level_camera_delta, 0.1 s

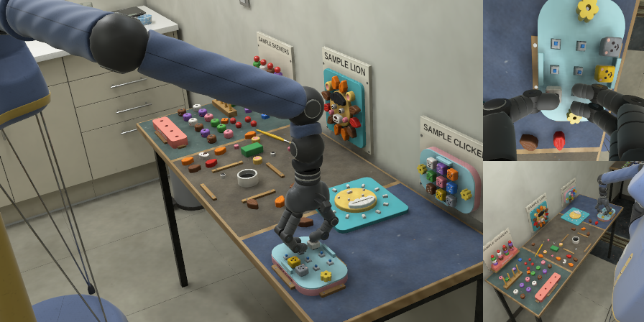R 62 897 1285, -6 100 -4, -90 -7 -42, 16, tips 0 -17 151, 15 22 160, -15 22 160. Base. Camera 1735, -5 45 89, 99 11 0

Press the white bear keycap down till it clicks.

R497494497499500503522t500480516i500503500m500503500 B500500500
